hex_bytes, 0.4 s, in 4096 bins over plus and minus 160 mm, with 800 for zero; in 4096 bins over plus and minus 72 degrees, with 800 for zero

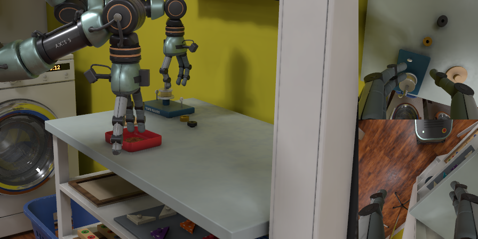R -103 344 1127, 0 100 0, 18 0 98, 126, tips 0 -75 146, 12 74 147, -12 74 147. L -13 391 1864, 0 100 0, -63 0 -78, 46, tips 0 32 145, 12 -31 147, -12 -31 147. Base. Camera 503, 0 27 96, 100 0 0

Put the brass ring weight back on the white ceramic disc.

800800800800800800000800800800800800800800800800A78925A9580080081CA13800800800800800800800800800800800800
